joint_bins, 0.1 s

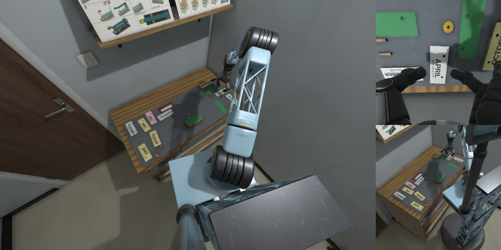R joints 33 60 9 75 -12 45 -34, 776 -377 882, 0 0 -100, 97 24 0, 54, tips 0 -40 162, 30 124 157, 0 38 165, -30 124 157. Torso joints 602. Base. Camera 4 184 1736, 48 -14 -86, -28 -96 0

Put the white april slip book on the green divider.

128 133 128 124 128 128 127 90 128 128 128 128 128 128 128 128 128 128 128 128 128 128 128 128
